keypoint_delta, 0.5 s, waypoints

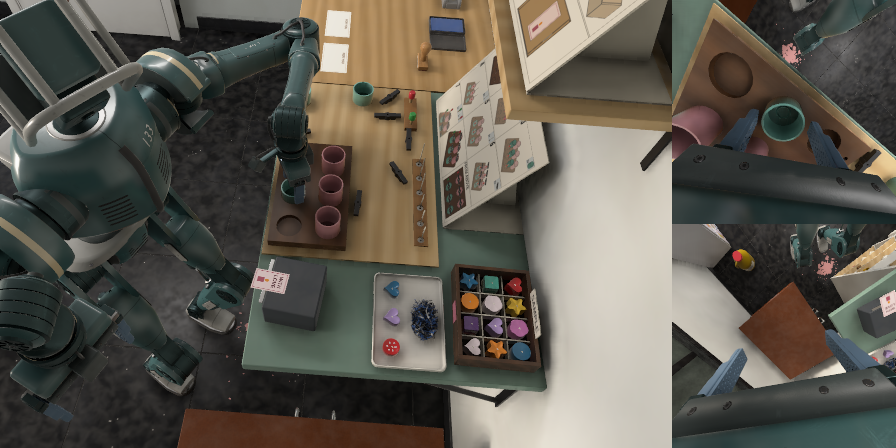R -299 715 208, 0 100 0, 48 0 88, 110. L -60 967 721, 0 100 0, -37 0 93, 70. Base. Camera 1031, 3 84 54, 100 -4 0

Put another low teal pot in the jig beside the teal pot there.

R500500500500500500500500500 L503473586499499504502499496 B500500500
